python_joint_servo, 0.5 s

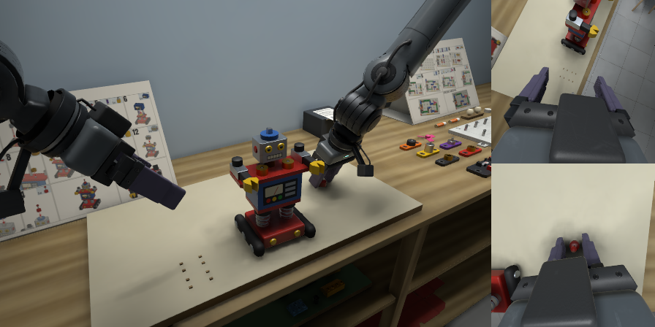R joints 36 24 -116 67 1 -33 100, 344 -149 38, 38 11 -92, 26 -96 0, 35. L joints -42 62 -29 115 -12 -5 10, 146 227 225, 26 -58 -77, -91 -41 0, 90. Torso joints 759. Base. Camera -219 195 430, 85 -23 -47, -28 -96 -4
right.servo_j([0.630, 0.427, -2.030, 1.165, 0.011, -0.582, 1.737])
right.gripper.move(0.035)
left.servo_j([-0.738, 1.082, -0.505, 1.999, -0.201, -0.087, 0.171])
left.gripper.move(0.090)
torso.move(0.759)
base.move(0.000, 0.000, 0.000)

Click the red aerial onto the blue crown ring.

right.servo_j([0.644, 0.423, -2.055, 1.167, 0.011, -0.582, 1.761])
right.gripper.move(0.010)
